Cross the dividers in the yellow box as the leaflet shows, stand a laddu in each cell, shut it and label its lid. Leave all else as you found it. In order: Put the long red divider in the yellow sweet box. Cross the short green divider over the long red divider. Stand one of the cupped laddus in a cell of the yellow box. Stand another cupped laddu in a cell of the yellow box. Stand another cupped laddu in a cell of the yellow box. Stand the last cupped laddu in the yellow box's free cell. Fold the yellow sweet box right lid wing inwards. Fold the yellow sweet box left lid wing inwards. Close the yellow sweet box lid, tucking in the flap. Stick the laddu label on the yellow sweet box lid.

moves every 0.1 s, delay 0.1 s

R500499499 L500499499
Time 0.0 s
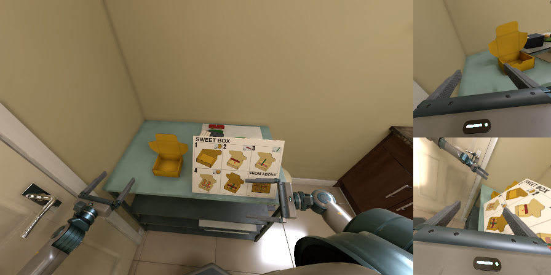C543 R540654322404522517511472595128e628627230 L397656349516518597598511482128e366629202

hold
R499499500
R498498501
R495497502500499501500
R492495503
R490494504499498502500
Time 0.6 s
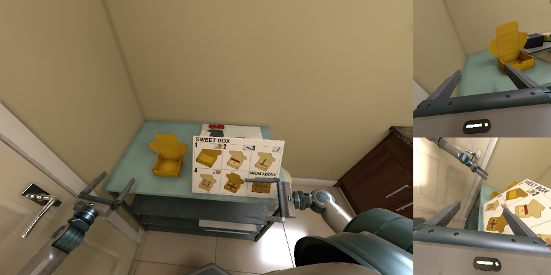C543 R539654323404522517510472595128e628627230 L397656349516518597598511482128e366629203

R487493505499498502500
R485491506499497502500
R482490506499497503500
R480488507499496503500
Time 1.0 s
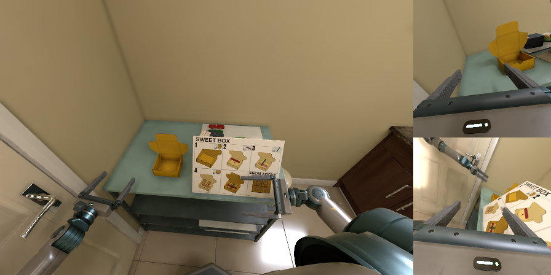C543 R535652324403520514509473596128e628629234 L397656349516518597598511482128e366629202

R478486508498496503500e493510522
R476484509498496503500
R474483509498495503500
R472481510498495503500
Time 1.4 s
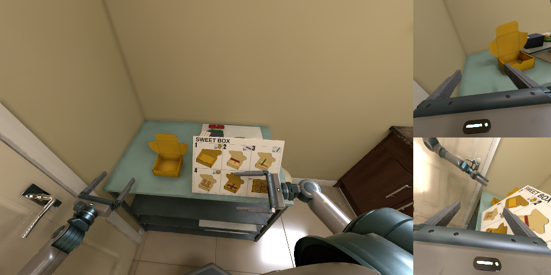C543 R528648327402517510505476597128e626632241 L397656349516518597598511482128e366629202

R471480510498494503500
R470478510498494503500
R469477509498494502500
R468475508498493502500
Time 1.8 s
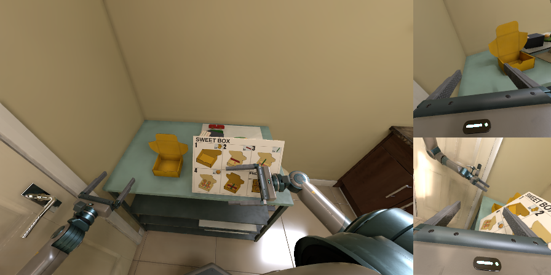C543 R519642330401514503500478598128e624634251 L397656349516518597598511482128e366629202

R468474508498493501500
R468473507497492501500
R468472507497492500500
R468471506497492500500
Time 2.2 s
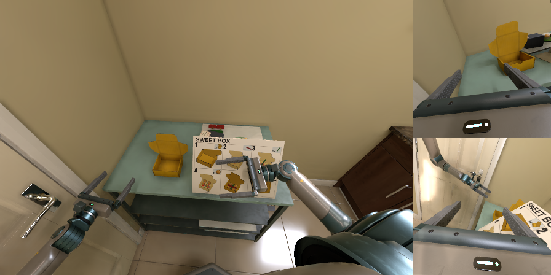C543 R509634333401513495492481598128e621636263 L397656349516518597598511482128e366629202

R468470505498492499500e489496549
R469469504498492499500e490493550
R470469503498492498500e490490552
R471469502498492497500e489488552
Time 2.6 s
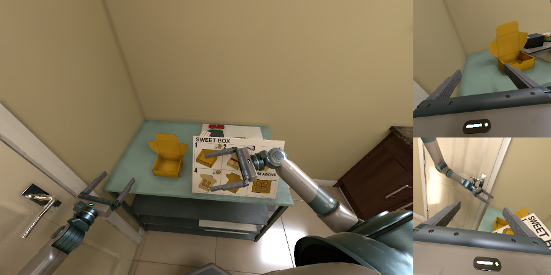C543 R499625335402513486484484597128e617635278 L398656349516518597598511482128e366629202

R472469501498492495500e489485552
R473470500498493495500e488482551
R475470500499493494500e489479550
R477471500499494493500e489476549
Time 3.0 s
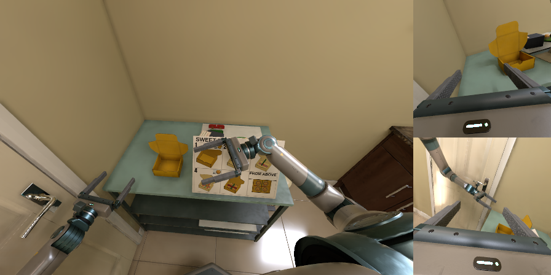C543 R490616335404518477475487596128e614631294 L398655349516518597598511482128e366629202

R479471499499494492500e490473549
R481473499499495492500e490470548
R483474498499496491500e491468546
R485474499500497490500e492465544
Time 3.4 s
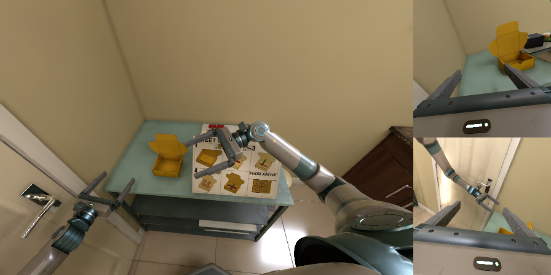C543 R483608336408525471468491594128e611623309 L398656349516518597598511482128e366629202

R487475499500498490500e492462542
R488476500500499490500e493460540
R490478501500500489500e494459537
R493479502500500489500e494456535
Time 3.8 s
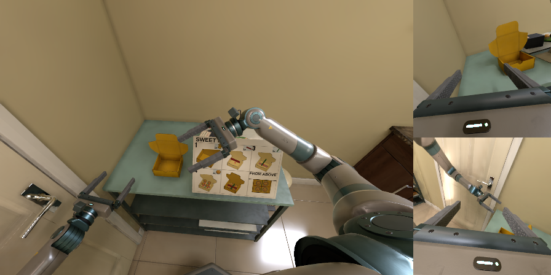C543 R479600336412535469465495593128e609612322 L398655349516518597598511482128e366629202

R495479502500501489500e495457531
R496480503501502489500e496455529
R498481504501504489500e497453526
R500482505501505489500e498453523
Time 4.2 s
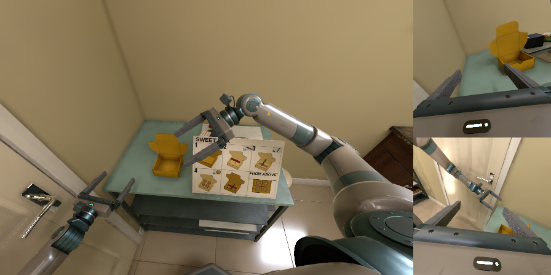C544 R477594337416545469465499594128e608598333 L398655348516518597598511482128e366629202

R501482506501506489500e499453520
R503482507501506489500e501455517
R504482508501507490500e499454515
R505483508501507490500e502456512
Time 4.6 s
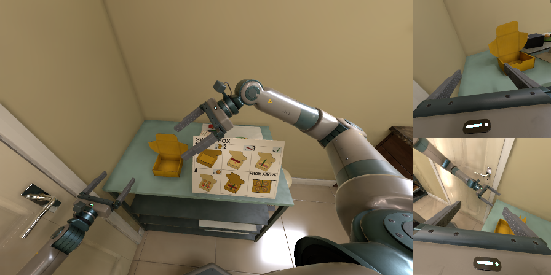C544 R477589339421555475471502596128e608584339 L398656348516518597598511482128e366629202

R506483509502508491500e501455510
R508483509502509491500e504456507
R509484509502509492500e503458505
R509484509501510492500e505460503
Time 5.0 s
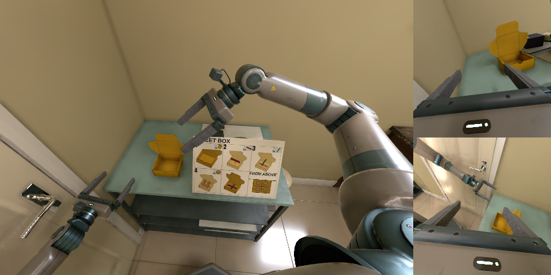C544 R479584342425563482480503598128e609570342 L398656348516518597598511482128e366629201

R509484510501510493500e505461501
R510484511501510494500e506463499
R511484511501510494500e506466499
R511485510501510495500e505468497
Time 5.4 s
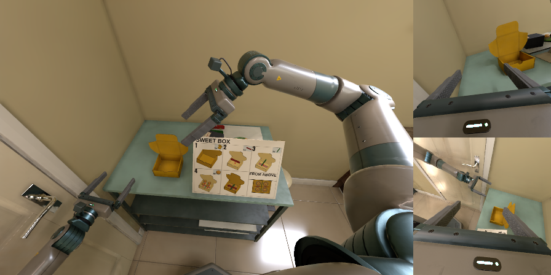C544 R481580345428569491491503600128e610558343 L398656348516518597598511482128e367629201

R511485509501509495500e504470497
R510485509501509496500e504471496
R510485508501509496500e506472495
R510486508502509497500e506474494
